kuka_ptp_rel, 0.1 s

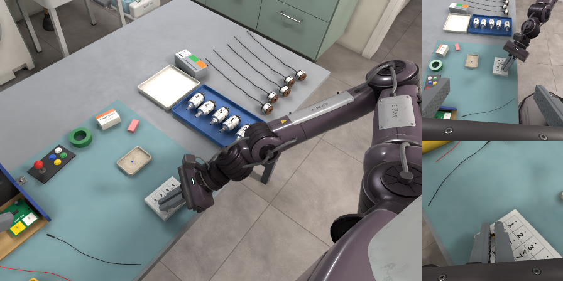R joints 71 78 -103 127 -13 -8 -112, 449 -130 858, 49 62 -61, 78 -62 0, 5. L joints 124 51 -96 88 -66 56 -120, 513 118 1213, -1 -77 -64, -100 4 -3, 110. Torso joints 678. Camera 189 108 1574, 32 -52 -79, -81 -59 6

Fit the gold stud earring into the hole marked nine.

R: PTP_REL {A1 -0.12, A2 -0.21, A3 -0.04, A4 -0.18, A5 0.15, A6 -0.04, A7 -0.07}
R: GRIP(6.6)
